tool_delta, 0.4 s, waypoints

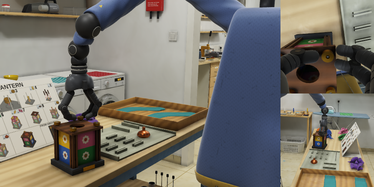R -221 349 1279, 0 100 1, 80 -1 60, 29, tips 0 -27 158, 15 25 160, -15 25 160. Camera 506, 0 19 98, 100 -2 0

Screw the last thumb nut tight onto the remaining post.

R498501499500500404501t500500500i500500500m500500500
